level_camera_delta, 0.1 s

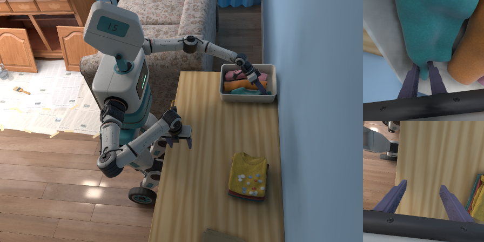R -151 1286 827, 3 99 14, 99 -1 -14, 80. L 329 1458 1253, 54 75 -38, 5 42 91, 22. Base. Camera 1493, -9 79 60, 99 11 0

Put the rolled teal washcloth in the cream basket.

R500500500 L503503505502500500499 B500500500
